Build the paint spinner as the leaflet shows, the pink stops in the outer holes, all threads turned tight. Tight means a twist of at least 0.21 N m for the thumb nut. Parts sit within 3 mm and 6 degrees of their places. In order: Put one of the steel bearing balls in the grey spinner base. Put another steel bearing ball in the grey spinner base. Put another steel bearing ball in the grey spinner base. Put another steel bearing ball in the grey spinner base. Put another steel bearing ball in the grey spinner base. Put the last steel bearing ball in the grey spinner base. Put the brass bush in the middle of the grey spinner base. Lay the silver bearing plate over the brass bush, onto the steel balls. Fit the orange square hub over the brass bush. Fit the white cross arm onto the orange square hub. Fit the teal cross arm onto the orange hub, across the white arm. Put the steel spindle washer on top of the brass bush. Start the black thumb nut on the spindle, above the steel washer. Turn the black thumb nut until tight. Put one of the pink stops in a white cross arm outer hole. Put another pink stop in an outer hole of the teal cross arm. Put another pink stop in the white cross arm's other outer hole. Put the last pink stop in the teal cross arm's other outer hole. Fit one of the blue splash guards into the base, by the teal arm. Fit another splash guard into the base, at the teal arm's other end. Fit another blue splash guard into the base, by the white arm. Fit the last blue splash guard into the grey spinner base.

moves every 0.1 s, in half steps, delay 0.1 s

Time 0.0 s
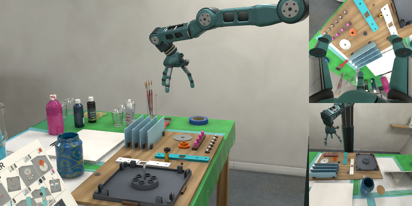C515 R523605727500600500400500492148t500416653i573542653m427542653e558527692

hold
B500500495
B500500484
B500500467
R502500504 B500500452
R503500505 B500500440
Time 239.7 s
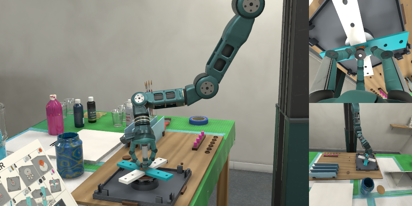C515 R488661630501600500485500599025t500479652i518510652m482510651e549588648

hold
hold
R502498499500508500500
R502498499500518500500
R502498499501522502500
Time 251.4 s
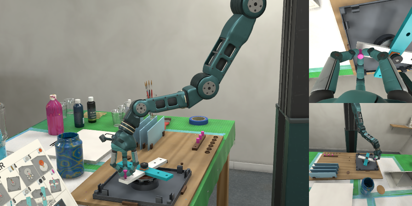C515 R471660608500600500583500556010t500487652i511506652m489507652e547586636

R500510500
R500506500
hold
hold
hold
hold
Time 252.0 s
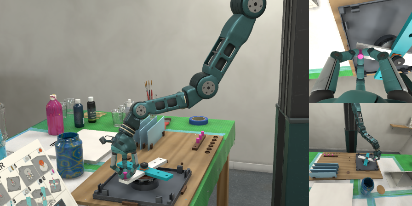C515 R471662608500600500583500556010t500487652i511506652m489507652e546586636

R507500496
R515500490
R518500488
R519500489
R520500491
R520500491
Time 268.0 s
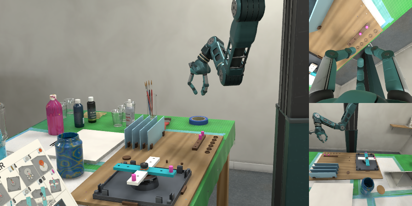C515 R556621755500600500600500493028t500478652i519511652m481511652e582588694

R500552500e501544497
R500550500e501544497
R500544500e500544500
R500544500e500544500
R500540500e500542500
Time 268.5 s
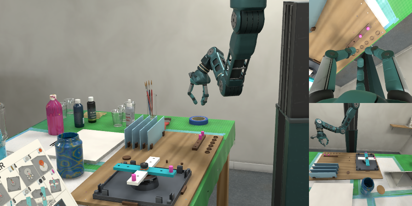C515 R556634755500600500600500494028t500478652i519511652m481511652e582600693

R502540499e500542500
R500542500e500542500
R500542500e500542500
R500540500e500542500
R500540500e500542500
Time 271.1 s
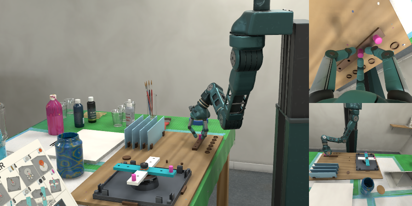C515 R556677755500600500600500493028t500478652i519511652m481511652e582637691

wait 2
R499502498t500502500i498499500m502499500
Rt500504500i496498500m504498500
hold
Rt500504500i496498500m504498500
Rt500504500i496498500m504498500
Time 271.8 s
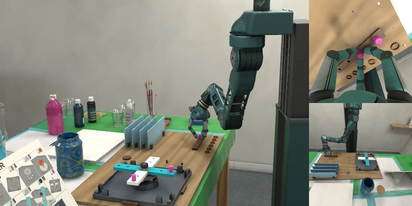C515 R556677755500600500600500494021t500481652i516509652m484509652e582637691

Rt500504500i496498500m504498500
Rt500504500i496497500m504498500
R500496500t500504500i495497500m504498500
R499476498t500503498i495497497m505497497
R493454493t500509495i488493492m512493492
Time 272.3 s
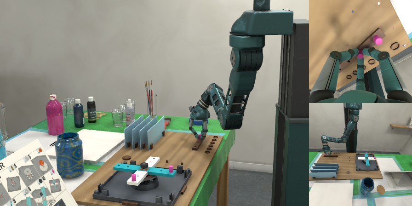C515 R556677755500600500600500494013t500485653i513507653m487507653e582637691

R475438471t500514492i481489487m519489487
R458432449t500515492i480489487m519489487
R444438432500502500500
R438448423
R437460417
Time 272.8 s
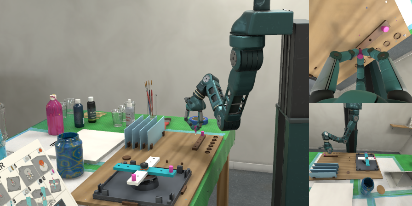C515 R548662745500600501600500493010t500486651i511507652m489506651e579638688

R437464415497502499500m518490488
R439470413
R439474411
R440476408
R440478408
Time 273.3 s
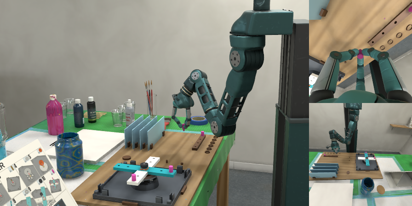C515 R531653722500600500600500492010t500486651i511507652m489506651e572641679

R443484406500498500500
R443486406500494500500
R445488405498490501500
R448492402498486501500
R449496399498482501500
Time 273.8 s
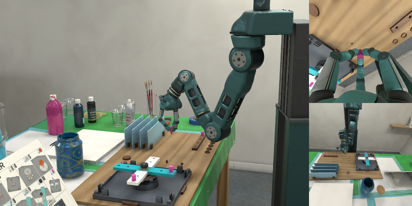C515 R516648697501600500600499496010t500486651i511507652m489506651e564642669

R449498399498476501500
R451504400498472501500
R454512401500470500500
R458526403500470500500
R462536412498474501500
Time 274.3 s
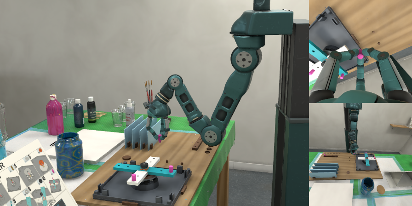C515 R504648673500600500599500515010t500486651i511507652m489506651e559642659

R476542439498482501500
R488540467498490501500
R495526489
hold
hold
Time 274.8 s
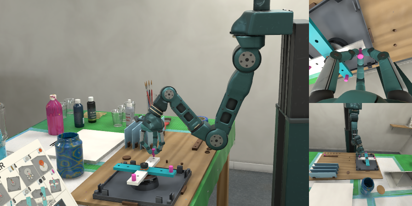C515 R497658656501600500595499532010t500486651i511507652m489506651e562644653

R501500502
hold
hold
R500502500
R500506500
R500508500
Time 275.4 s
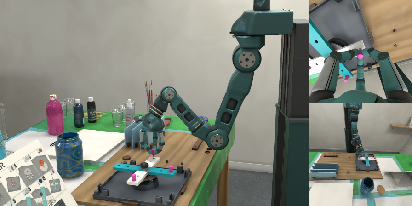C515 R497658656500600500595500532010t500486651i511507652m489506651e562644653

R500508500
R500508500
R500508500
R500510500
R500510500
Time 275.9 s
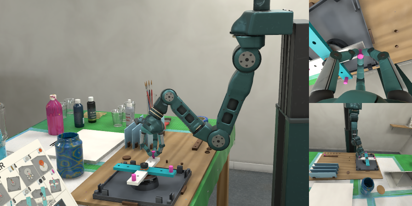C515 R497660656500600500595500532010t500486651i511506652m489506651e564644653

R500508500
R497504499
R496502501m517489489
hold
hold
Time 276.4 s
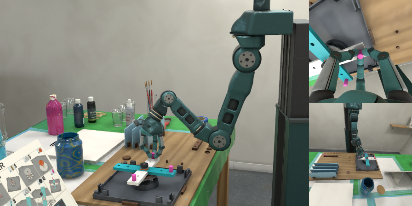C515 R496662656500600500595500532010t500486651i511507652m489506651e564645653

hold
Rt500507496i490494494m509494495
R500502500t500501500i499500500m501500500
Rt500499500i501500500m499500500
Rt500498500i501501500m499501500
Rt500498499i501501499m499501499
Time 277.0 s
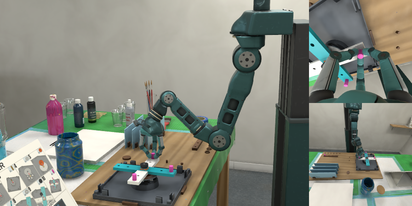C515 R496662656500600500595500532013t500485652i513507653m488507652e564645653

R500498500t500497500i502501500m498501500
R500478500t500494500i506504500m494503500
R501454504t500495501
R507440522500508500500
R518440544500520500500
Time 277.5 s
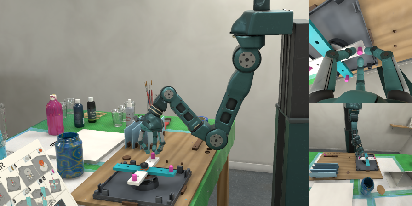C515 R497656657500600500595500532025t500479652i518510652m482510652e562644653

R528452566500530500500
R533468581500534500500
R538480588500538500500
R540488591502538499500
R544494593501534497500
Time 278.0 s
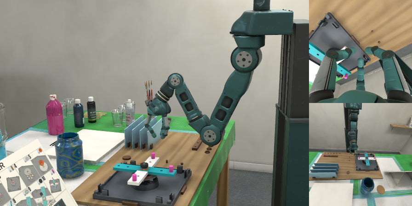C515 R504646674499600499600501506028t500478652i519511652m481511652e558642661

R547496598501530497500
R549500600502524499500
R550504599502516499500
R551506596
R551508596501500502500
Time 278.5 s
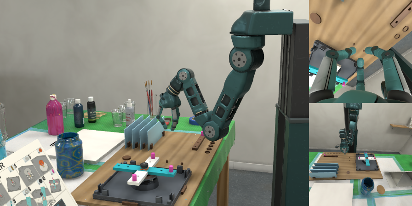C515 R518646703500600499598499480028t500478652i519511652m481511652e563641671

R554512597501494502500
R555514595502492499500
R557516594502490499500
R556518593502488499500
R557520592502488499500
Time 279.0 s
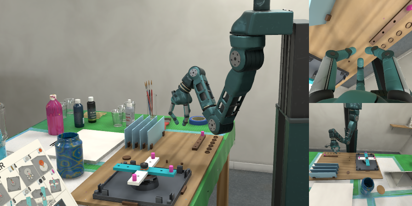C515 R531649726500600499599500485028t500478652i519511652m481511652e570639683

R558524589500488500500
R560528588500488500500
R560530588503486501500
R559536583503488501500
R560542580502488499500
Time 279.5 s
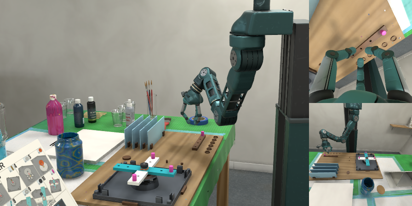C515 R548657752500600500600500499028t500478652i519511652m481511652e577633695

R557552573502488499500
R548560564502490499500
R533562541502494499500
R515556519
R503544505
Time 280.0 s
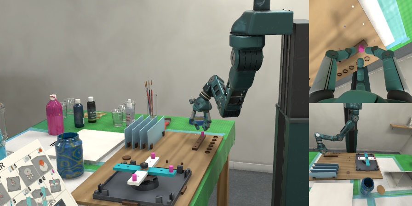C515 R560670767500600499600500506028t500478652i519511652m481511652e583627705

R500530500
R499516498
hold
hold
hold
hold
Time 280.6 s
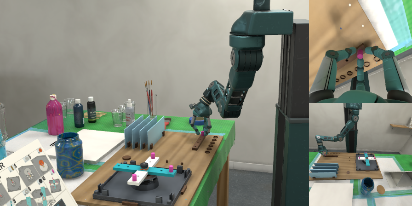C515 R560677768500600500600500506028t500478652i519511652m481511652e584628704

hold
hold
R502498499
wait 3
Rt500505500i496498500m503498500
R497502499
Rt500505500i496498500
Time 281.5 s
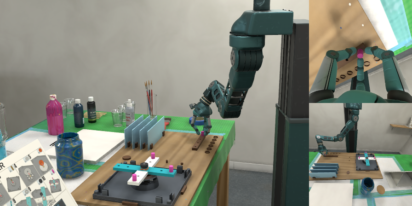C515 R561677768500600500600500506024t500480652i518510652m482510652e584628704

Rt500505500i496498500m503498500
Rt500505500i496498500m503498500
Rt500505500i496498500m503498500
Rt500505500i496497500m504498500
R502496499t500501499i499499499m500500501
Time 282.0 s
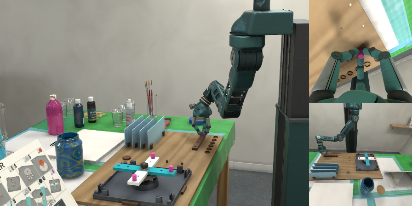C515 R560677768500600500600500506014t500487653i514508653m486508652e583628704

R501476497t500506496i491495495m507496496
R494454492t500512493i484491490m515491491
R479434473500504500500t500516491i480488487m520488487
R462428451498506501500
R448434431498508501500t500513493i483490489m517490489
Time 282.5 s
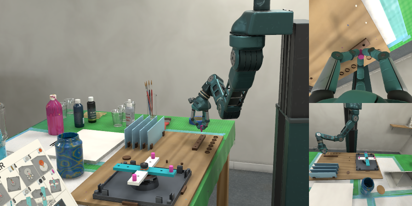C515 R559669765500600500600500505010t500488652i512507652m487507652e583628703

R440444422500510500500t500515492i481489488m518489488
R437454417500512500500
R435460416499512498500
R434466414497512499500t500514492
R433470412498512501500
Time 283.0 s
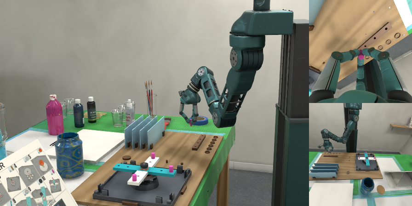C515 R541653743501600501600499495010t500489652i512507652m487507652e575635693

R433472412498510501500
R433476412498508501500
R433478412500506500500t500512494i484491490m516491490
R433480412t500510495i486492492m513493492
R430482412
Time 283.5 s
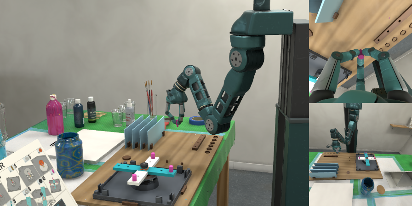C515 R523646719500600501599500487010t500489652i512507652m487507652e567638682

R429486410498496501500
R432488411498488501500
R432488411498482501500
R432490411498480501500
R429494410500476500500
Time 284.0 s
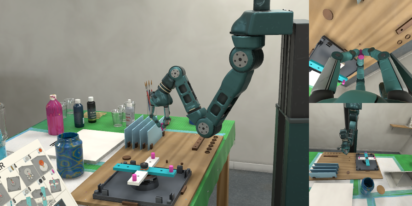C515 R505643695500600500600500497010t500489652i512507652m487507652e556638673

R430496412500474500500
R432498411498472501500m514492492
R432500411498472501500t500512494i483491490m516491490
R432504411498470501500t500514493i482490488m518490488
R432508411498470501500i481489488m519489488
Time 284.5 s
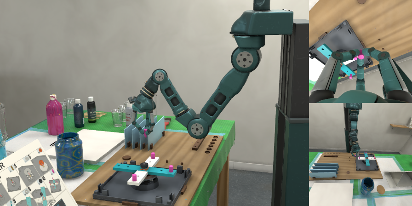C515 R486642672501600500598499521010t500489652i512507652m487507651e545635663

R432512411498470501500
R430516412499470503500
R434524414499472503500
R439538421498474501500
R444550429498476501500
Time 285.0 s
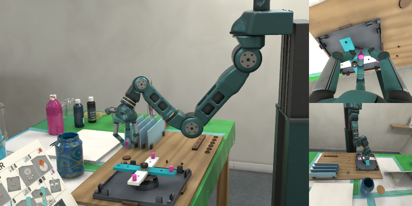C515 R469647648501600500588499547010t500489652i512507652m487507651e536630653

R463552453499484503500
R481546476499492503500
R494528495
R498510501t500509495i486493492m513492492
hold
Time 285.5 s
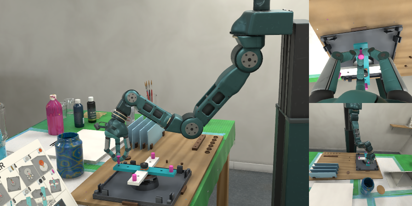C515 R462658639500600500583500556010t500489652i512507652m487507651e535629648

R501500502500500500500
hold
R500504500
R500508500
R501510502
R501510502
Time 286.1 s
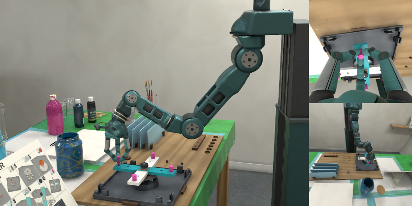C515 R462658639500600500583500556010t500488652i512507652m487507651e535630649

R500510500
R500510500
R500510500
R500508500
R500506500
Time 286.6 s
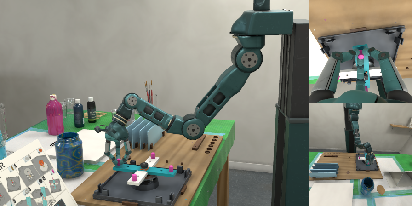C515 R462661639500600500583500556010t500488652i512507652m487507651e536631649

hold
hold
hold
Rt500505498i493496497m507496497
R500502500t500499500i499500500m501500500
Ri501500500m499500500
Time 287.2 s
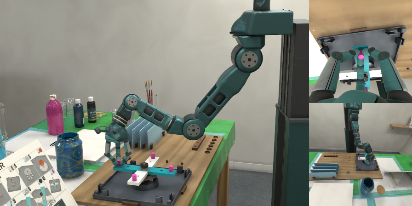C515 R462662639500600500583500556011t500488652i512507652m487508652e537631649

Rt500499500i501501500m499501500
Rt500498499i502501499m498501499
R500496500t500497499i502501499m498501499
R500476500t500492500i505503500m494503500
R501454504m495503501
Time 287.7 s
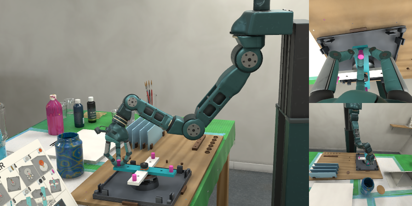C515 R462662639500600500583500556017t500484651i515509652m485509651e537631649

R507440522m497502501
R516436545
R522446572500498500500
R527460590
R532474601
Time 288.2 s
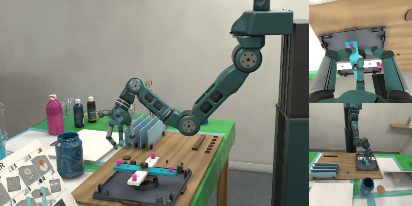C515 R465647651499600500583501556028t500478652i519511652m481511652e533628653

R534482603
R534488603
R531492602501498497500
R532496604
R532498604500498500500
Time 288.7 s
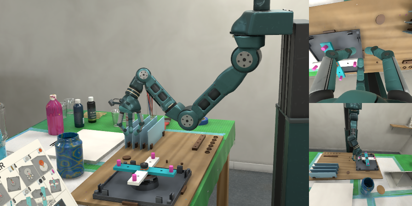C515 R473643675500600500582500557028t500478652i519511652m481511652e536627668

R532500604
R534500603
R534502603502498499500
R534504603
R532508604500498500500
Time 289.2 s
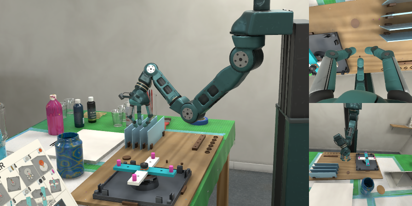C515 R483643706500600500581500558028t500478652i519511652m481511652e540624683

R532508604500496500500
R534510603502496499500
R534510603502496499500
R534512603500494500500
R533516601501492502500
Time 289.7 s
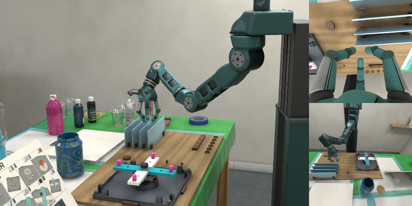C515 R492646734500600499579500561028t500478652i519511652m481511652e544617698

R531520600503492501500
R530524593502494499500
R523524569500496500500
R513524544500496500500
R506516520
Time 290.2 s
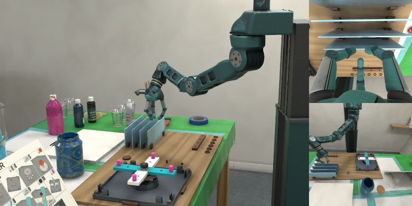C515 R499652756500600499576501565028t500478652i519511652m481511652e547602712

R502506506
R500500500503500501500
hold
hold
R499520498t500502500i498499500m502499500
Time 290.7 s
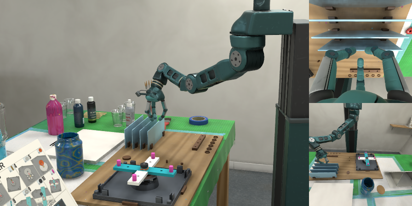C515 R500653758500600500575500566028t500478652i519511652m481511652e548600714

R499538498t500501500i497498499m502499499
R501544497t500506498i491495496m509495497
R499538498t500500501i499500500m501500500
R500526500t500505498i494496497m506496497
R500508500t500499501i503502502m498501502
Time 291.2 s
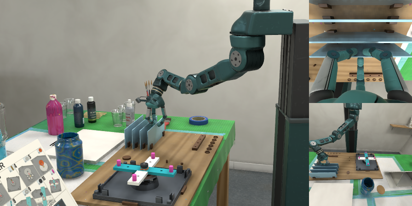C515 R500662758500600500575500566018t500481652i514508651m485509651e548601713

Rt500504499i496498499m504498499
Rt500498501i504502502m497502502
Rt500500501i500500501m500500501
Rt500503501i499499501m501499501
Ri497498501
Rt500505500m504498500
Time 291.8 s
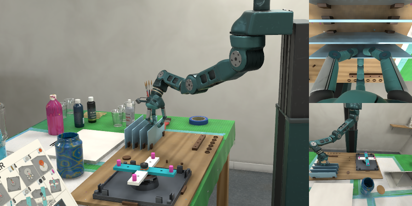C515 R500662758500600500575500566015t500484652i513508652m486508652e548601713

Rt500505500i496498500m504498500
Rt500505500i496497500
Rt500505500i495497500
Rt500505500i495497500m499500500
Rt500506500i500500499
